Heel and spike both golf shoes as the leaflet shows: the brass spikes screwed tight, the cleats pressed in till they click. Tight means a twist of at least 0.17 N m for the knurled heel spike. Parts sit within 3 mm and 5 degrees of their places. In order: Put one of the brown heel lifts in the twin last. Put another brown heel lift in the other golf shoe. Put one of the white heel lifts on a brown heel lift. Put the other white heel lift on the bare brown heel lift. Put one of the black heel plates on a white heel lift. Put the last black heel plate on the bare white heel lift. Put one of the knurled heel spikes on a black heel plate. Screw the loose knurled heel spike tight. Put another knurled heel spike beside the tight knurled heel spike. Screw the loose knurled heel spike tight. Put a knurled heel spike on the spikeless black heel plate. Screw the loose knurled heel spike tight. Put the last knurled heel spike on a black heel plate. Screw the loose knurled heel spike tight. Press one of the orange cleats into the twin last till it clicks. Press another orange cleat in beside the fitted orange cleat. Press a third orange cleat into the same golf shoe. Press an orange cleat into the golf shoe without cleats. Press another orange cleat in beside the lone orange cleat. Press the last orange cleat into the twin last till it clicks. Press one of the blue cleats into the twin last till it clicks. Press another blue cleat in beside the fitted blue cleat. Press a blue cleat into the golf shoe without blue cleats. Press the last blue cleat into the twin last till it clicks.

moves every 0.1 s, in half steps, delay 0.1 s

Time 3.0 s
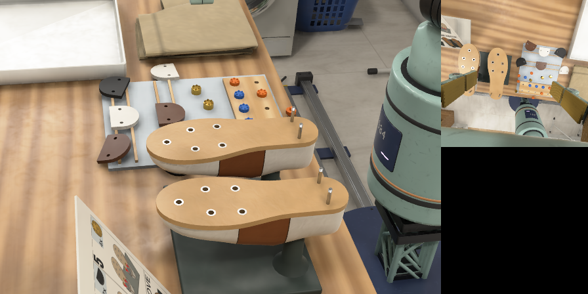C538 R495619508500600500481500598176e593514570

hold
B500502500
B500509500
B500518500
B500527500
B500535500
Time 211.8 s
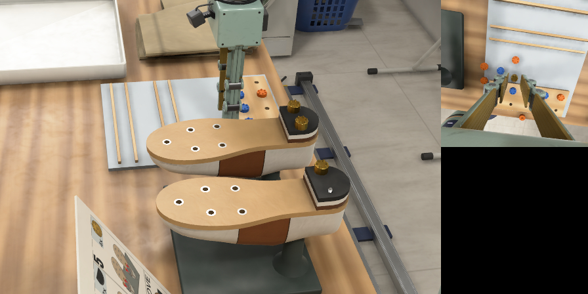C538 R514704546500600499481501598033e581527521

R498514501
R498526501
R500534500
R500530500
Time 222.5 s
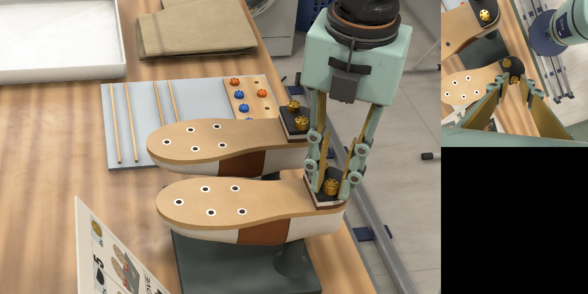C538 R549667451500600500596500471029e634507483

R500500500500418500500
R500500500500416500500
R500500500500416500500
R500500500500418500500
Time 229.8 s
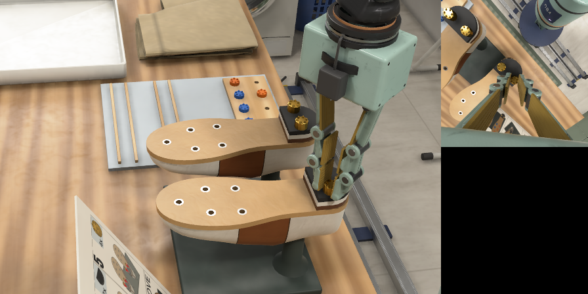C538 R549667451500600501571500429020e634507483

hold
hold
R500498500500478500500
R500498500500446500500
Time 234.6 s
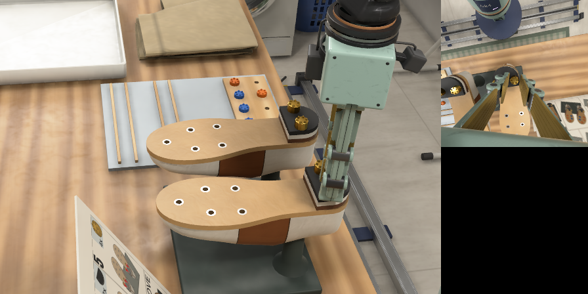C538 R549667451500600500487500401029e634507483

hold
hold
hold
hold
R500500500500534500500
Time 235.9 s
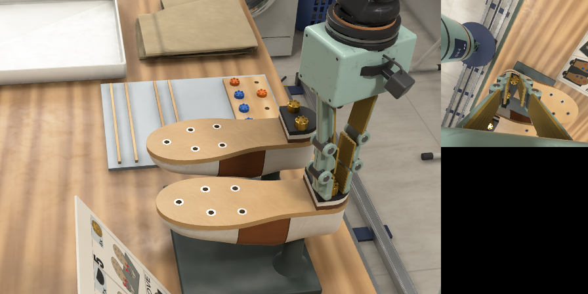C538 R549667451500600500410500456020e634507483

R500500500500582500500
R500500500500584500500
R500500500500584500500
R500500500500582500500
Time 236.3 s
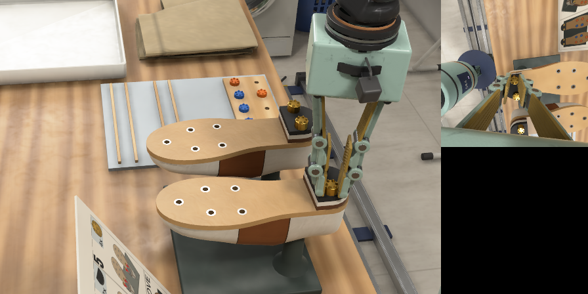C538 R549667451500600500401500515020e634507483

R500500500500582500500
R500500500500584500500
R500500500500584500500
R500500500500582500500
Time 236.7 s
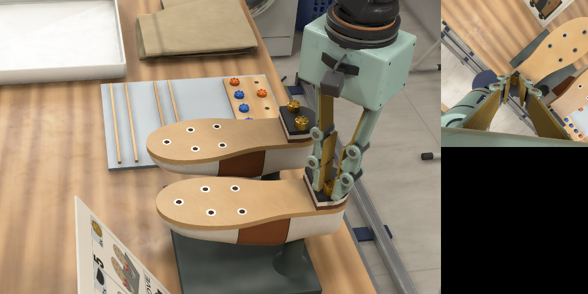C538 R549668451500600500427500569020e634507483

R500500500500582500500
R500500500500584500500
R500500500500584500500
R500500500500582500500
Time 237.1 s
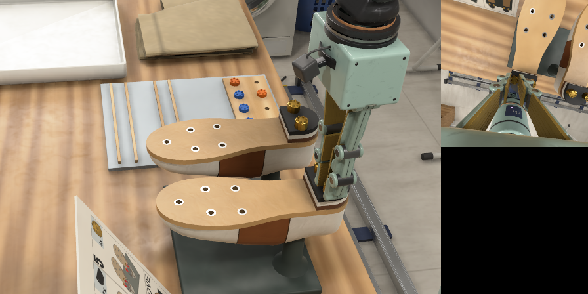C538 R549668451500600500479500598020e634507483

R500498500500582500500
R500498500500584500500
R500498500500584500500
R500498500500582500500
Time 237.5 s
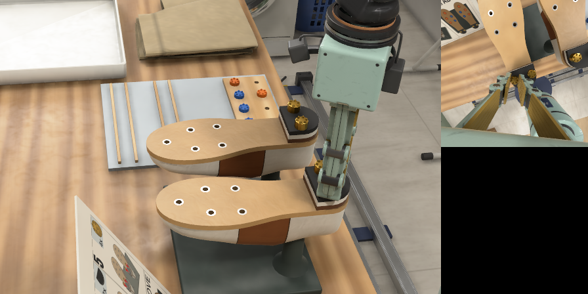C538 R549668451500600500538500592020e634507483

R500498500500582500500
R500498500500582500500
R500498500500584500500
R500498500500584500500
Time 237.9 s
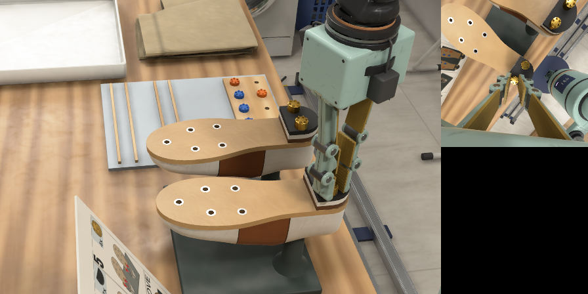C538 R549668451500600500584500554020e634507483

R499498498500584500500
R499498498500582500500
R499498498500582500500
R500498500498582501500
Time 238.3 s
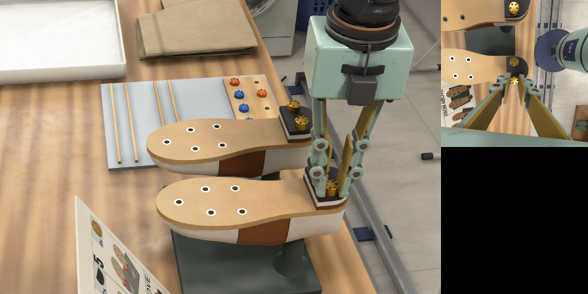C538 R549668451500600500600500497020e634507483

R500498500498582501500
R500498500500582500500
R499498498500584500510
R499498498500564500509
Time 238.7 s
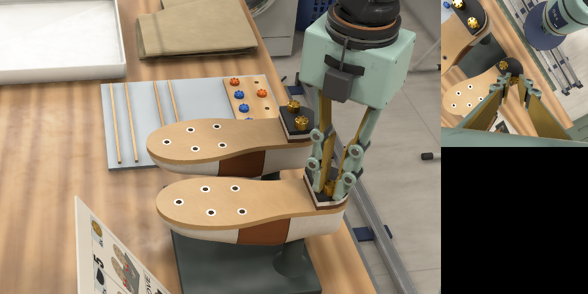C538 R549668451500600500581500441020e634507483

hold
R500500500500506500500
hold
R500500500500478500500
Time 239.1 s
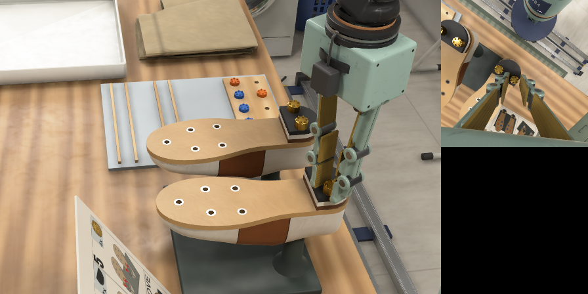C538 R549667451500600500561500420029e634507483

R500500500500446500500
R500500500500424500500
R500500500500416500500
R500500500500416500500
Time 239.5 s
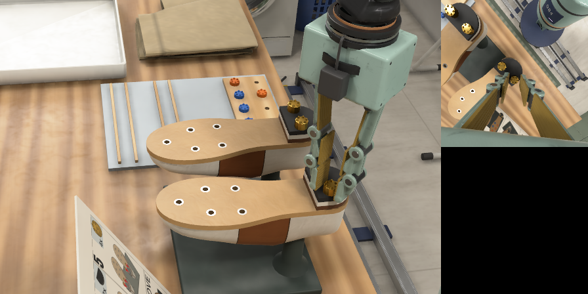C538 R549667451500600500583500444029e634507483

R500500500500416500500
R500500500500418500500
R500500500500418500500
R500500500500418500500
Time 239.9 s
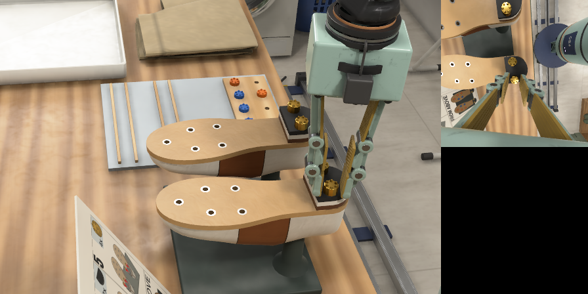C538 R549667451500600500600500501029e634507483

R500500500500416500500
R500500500500416500500
R500500500500418500500
R500500500501418502500
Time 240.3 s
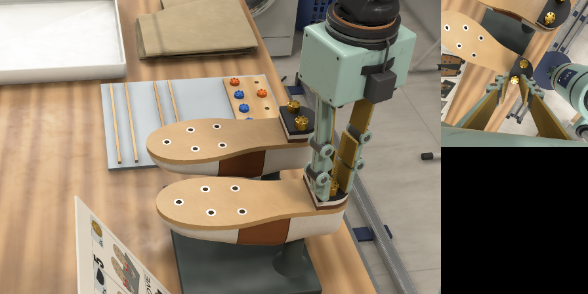C538 R549667451500600500581500558029e634507483

R500500500501416502500
R500500500502416499500
R498500501502418499500
R500500500500418500500
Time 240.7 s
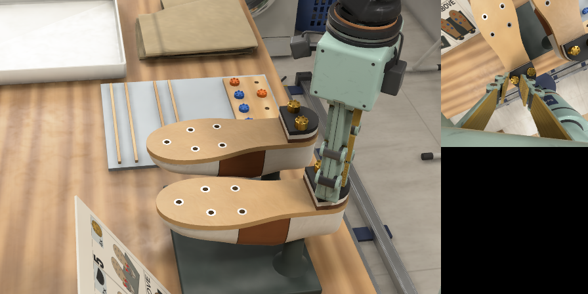C538 R549667451500600500534500594029e634507483

R503500501500418500500
R500500500500418500500
R500500500500418500500
R500500500500418500500
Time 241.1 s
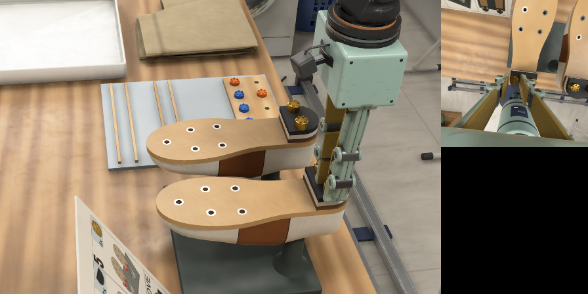C538 R549667451500600500475500597029e634507483

R500500500500416500500
R500500500500416500500
R500500500500418500500
R500500500500418500500
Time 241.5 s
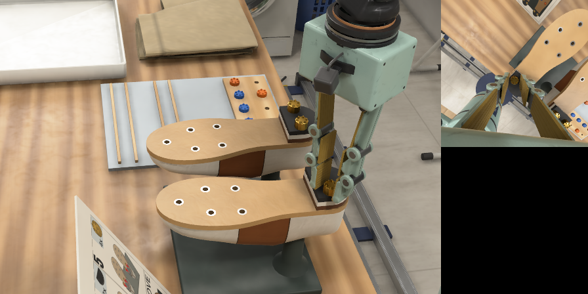C538 R549667451500600500424500565029e634507483

R500500500500416500500
R500500500501416502500
R500500500501416502500
R500500500500418500500
